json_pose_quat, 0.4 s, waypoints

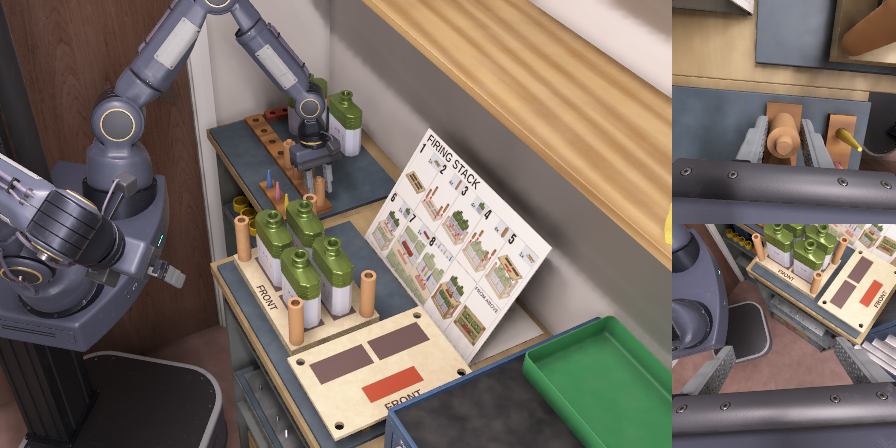R 349 -339 440, 10 54 -84, 98 -18 0, 110. L 469 329 69, 14 -16 -98, -78 -63 0, 35. Base. Camera 789 -1114 1300, -14 73 -67, 98 20 1
{"right": {"position": [0.349, -0.339, 0.440], "rotation": [0.180, -0.737, -0.613, -0.220], "gripper": 0.110}, "left": {"position": [0.469, 0.329, 0.069], "rotation": [0.044, 0.897, -0.429, 0.096], "gripper": 0.035}, "base": [0.000, 0.000, 0.000]}

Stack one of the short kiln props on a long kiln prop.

{"right": {"position": [0.350, -0.339, 0.440], "rotation": [0.180, -0.738, -0.612, -0.220]}, "left": {"position": [0.468, 0.329, 0.070], "gripper": 0.025}}
